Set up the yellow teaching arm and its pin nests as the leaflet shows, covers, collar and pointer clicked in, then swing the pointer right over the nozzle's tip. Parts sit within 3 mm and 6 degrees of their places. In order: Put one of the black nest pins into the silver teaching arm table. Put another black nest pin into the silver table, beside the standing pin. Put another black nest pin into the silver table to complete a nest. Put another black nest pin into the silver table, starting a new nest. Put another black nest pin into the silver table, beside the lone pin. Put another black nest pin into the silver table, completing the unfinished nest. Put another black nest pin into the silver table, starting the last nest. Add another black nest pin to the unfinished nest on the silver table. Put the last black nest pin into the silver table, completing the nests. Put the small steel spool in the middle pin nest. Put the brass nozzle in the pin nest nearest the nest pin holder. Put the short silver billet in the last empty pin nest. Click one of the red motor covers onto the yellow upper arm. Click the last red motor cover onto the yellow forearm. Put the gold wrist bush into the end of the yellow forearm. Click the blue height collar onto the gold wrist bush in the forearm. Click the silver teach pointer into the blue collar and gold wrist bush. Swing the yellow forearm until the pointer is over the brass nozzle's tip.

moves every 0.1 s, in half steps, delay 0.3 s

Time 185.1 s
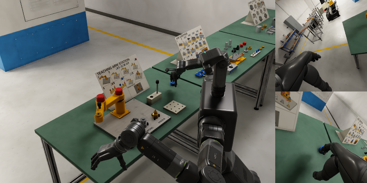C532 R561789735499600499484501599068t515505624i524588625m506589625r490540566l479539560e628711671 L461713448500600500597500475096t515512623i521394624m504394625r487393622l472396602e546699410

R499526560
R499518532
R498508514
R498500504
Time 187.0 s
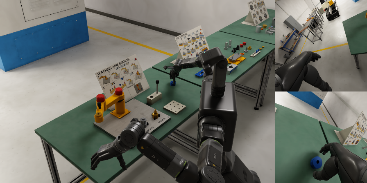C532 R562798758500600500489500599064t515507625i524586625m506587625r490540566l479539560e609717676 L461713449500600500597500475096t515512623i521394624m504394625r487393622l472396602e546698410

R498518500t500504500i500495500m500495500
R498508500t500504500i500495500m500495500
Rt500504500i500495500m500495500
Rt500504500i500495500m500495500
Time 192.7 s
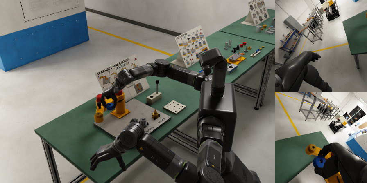C532 R445739590501600500404501527035t516520624i524569625m506570625r490543556l478542551e527706639 L460714448500600500597500475096t515512623i521394624m504394625r487393622l472396602e546698410

R480520498
R492510502
R500502504
hold
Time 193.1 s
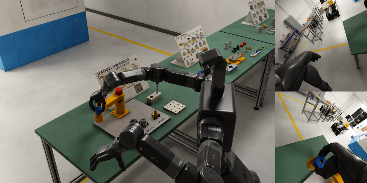C532 R431742585501600500403501524035t516520624i524569625m506570625r490543556l478542551e520706625 L460714448500600500597500476096t515512623i521394624m504394625r487393622l472396602e547698410

hold
hold
hold
hold
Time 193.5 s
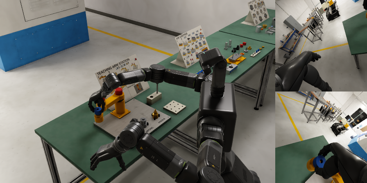C532 R430743585500600500403500524035t516520624i524569625m506570625r490543556l478542551e519707624 L460714448500600500597500475096t515512623i521394624m504394625r487393622l472396602e547698410

hold
R506498504
R506496504
R506496504
R504496502
hold
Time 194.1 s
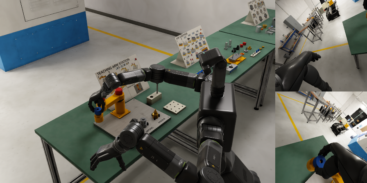C532 R431743585500600500403500524035t516520624i524569625m506570625r490543556l478542551e520707624 L460714448500600500597500475096t515512623i521394624m504394625r487393622l472396602e547698410

hold
R502500500
R500504498
R500508498
R502508500
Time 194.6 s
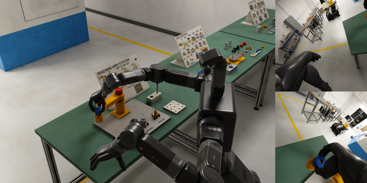C532 R431742585500600500403500524035t516520624i524569625m506570625r490543556l478542551e520707625 L460714448500600500597500475096t515512623i521394624m504394625r487393622l472396602e546698410

R502508502
R502510504
R504510502
R504510502
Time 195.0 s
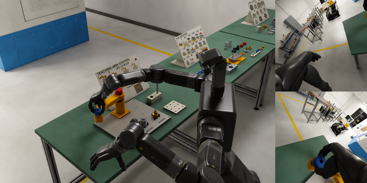C532 R431744585500600500403500524035t516520624i524569625m506570625r490543556l478542551e519707624 L460714448500600500597500475096t515512623i521394624m504394625r487393622l472396602e546698410

R504510502
R502510502
R502510502
hold
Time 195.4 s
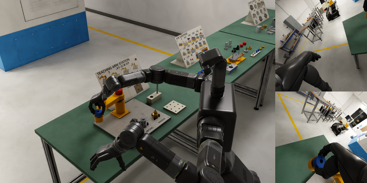C532 R431747585500600500403500524035t516520624i524569625m506571625r490543556l478542551e520708625 L460714448500600500597500475096t515512623i521394624m504394625r487393622l472396602e547698410

hold
Rt501521496i499490498m500490497
R504506502t500506499i500497499m500497499
Rt500499500i500501500m500501500
Rt500499500i500501500m500501500
Rt500499500i500502500m500502500
R502500502t500498500i500502500m500502500
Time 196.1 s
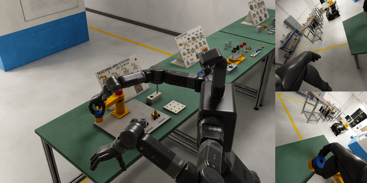C532 R430747585499600500403500524036t515519624i524570625m506571625r490543556l478542551e520709625 L460714448500600500597500475096t515512623i521394624m504394625r487393622l472396602e547698410

R502492502t500495500i500507500m500506500r500499502l500499501
R502482500t500492500i500509500m500508500r500499504l501498503
R502472500t500496500r500498507l501498506
R504462502l500500504
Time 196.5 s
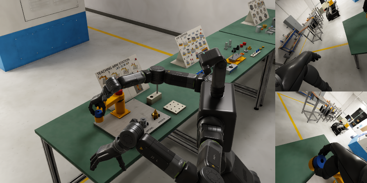C532 R431748585500600500403500524041t516517624i524572625m506573625r490543556l478542551e520709625 L460714448500600500597500475096t515512623i521394624m504394625r487393622l472396602e546698410

R508444510t500501500r500500502l500500502
R516432520500502500500r500500502l500500502
R535438543500504500500r500500502
R551460565500506500500
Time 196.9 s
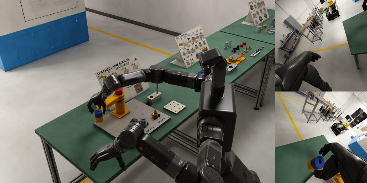C532 R431744585500600500403500524055t515511624i524581625m506581625r490541562l479540556e520707624 L460714448500600500597500475096t515512623i521394624m504394625r487393622l472396602e547698410

R565486585500510498500r500500502l500500501
R571506593500512498500
R574520595500512498500l501500501
R574526595500514500500
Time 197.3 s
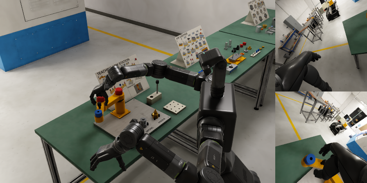C532 R436733592500600500404500526054t515512624i524581625m506581625r490541564l478540558e523702632 L460714448500600500597500475096t515512623i521394624m504394625r487393622l472396602e546698410

R573526593500514500500
R573526593500516498500l500499501
R571526593500518498500
R572526595500518498500
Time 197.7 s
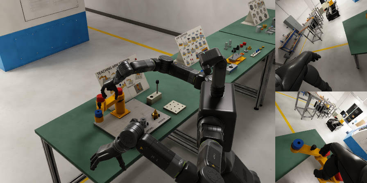C532 R450736610500600500406500534054t515512624i524581625m506581625r490541566l479540559e535704649 L460714448500600500597500475096t515512623i521394624m504394625r487393622l472396602e546698410

R574524595500520500500
R574524595500520498500
R573524593500520498500
R571526593500520498500
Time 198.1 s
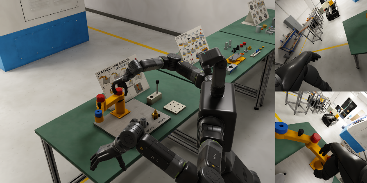C532 R464741628500600500411500545054t515512624i524581625m506581625r490541566l479539560e550708663 L460714448500600500597500476096t515512623i521394624m504394625r487393622l472396602e546699410

R572526595500520500500
R572526595500520500500
R571524593500520500500
R571526593500518500500
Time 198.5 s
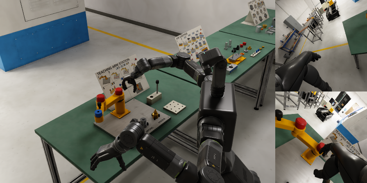C532 R478746646500600500418500557054t515512624i524581625m506581625r490541566l479539560e566711672 L460714448500600500597500475096t515512623i521394624m504394625r487393622l472396602e546699410

R571524593500518500500
R572524595500518498500
R571524593500516498500
R569526593500514500500
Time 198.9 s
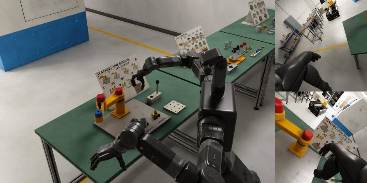C532 R492752665500600500426500567054t515512624i524581625m506581625r490541566l479539560e584713677 L461713448500600500597500475096t515512623i521394624m504394625r487393622l472396602e546699410

R569526593500514500500
R569526593500512500500
R569524591500510500500
R567524589500508500500
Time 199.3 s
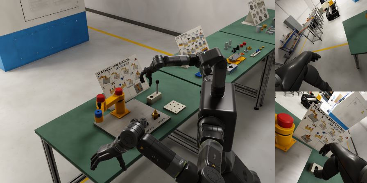C532 R506757683500600500434501575054t515512624i524581625m506581625r490541566l479539560e601714677 L461713448500600500597500475096t515512623i521394624m504394625r487393622l472396602e546699410

R555520573
R541516555502504500500
R522508530
R510502516
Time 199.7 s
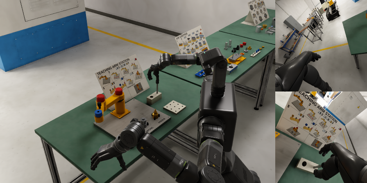C532 R520762701500600499440501580054t515512624i524581625m506581625r490541566l479539560e614713676 L461713448500600500597500475096t515512623i521394624m504394625r487393622l472396602e546699410

hold
hold
hold
hold
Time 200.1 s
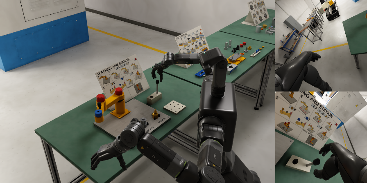C532 R526764709500600500441500581054t515512624i524581625m506581625r490541566l479539560e619712674 L461713449500600500597500475096t515512623i521394624m504394625r487393622l472396602e546699410

hold
R496500498
R494502496
hold
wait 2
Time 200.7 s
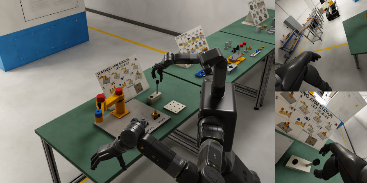C532 R526764709500600500441500581054t515512624i524581625m506581625r490541566l479539560e618712674 L461713448500600500597500475096t515512623i521394624m504394625r487393622l472396602e546699410

R500504502t500503500i500497500m500497500
R500508502t500505500i500495500m500495500
R500516502t500505500i500495500m500495500
R498520500t500504500i500495500m500495500
R498520500t499504500i500495500m500495500
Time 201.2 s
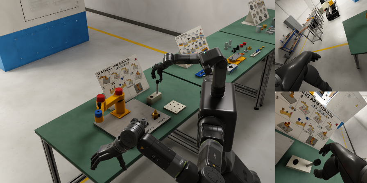C532 R526765709500600500441500581052t515513624i524580625m506580625r490541566l479539560e618712675 L461713448500600500597500475096t515512623i521394624m504394625r487393622l472396602e546699410

R498514500t499504500i500495500m500495500
R500508500t500504500i500495500m500495500
Rt500504500i500495500m500495500
Rt500504500i500495500m500495500
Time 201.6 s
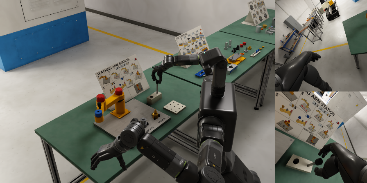C532 R526769709500600500441500581039t515519624i524573625m506573625r490541566l479539560e618712675 L461713448500600500597500475096t515512623i521394624m504394625r487393622l472396602e546699410

Rt500504500i500495500m500495500
Rt500504500i500495500m500495500
Rt500505500i500495500m500495500
Rt500505500i499495500m500495500
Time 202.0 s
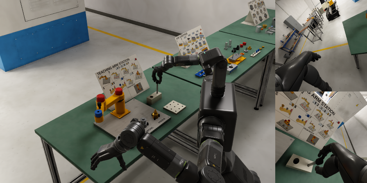C532 R526770709500600500441500581028t515523624i524567625m506567625r490541566l479539560e618712675 L461713448500600500597500475096t515512623i521394624m504394625r487393622l472396602e546699410

Rt500505500i499495500m500495500
Rt500501500i500499500m500499500
Rt501512496i499495498m500496497r500500499l500501499
Rt502523492i498491496m500491495r500500497l501500497
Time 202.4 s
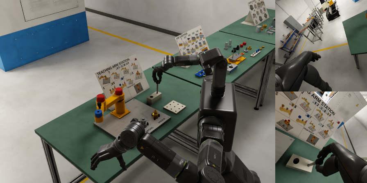C532 R526770709500600500441500581019t515527625i524561626m506561626r490541566l479539560e618712675 L461713448500600500597500475096t515512623i521394624m504394625r487393622l472396602e546699410

Rt503529489i498487495m500487494l501500497
R498498500t502527490i498486495r500500497l501500497
R498496500m499486494r500500497l501500497
R498490500
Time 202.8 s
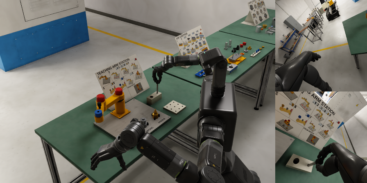C532 R526770709500600500441500581016t515530624i524561625m506561625r490541564l479539558e618712675 L461713449500600500597500475096t515512623i521394624m504394625r487393622l472396602e546699410

R498480500r500500497l500500498
R498468500
R500458500r500501497l500501498
R500442500
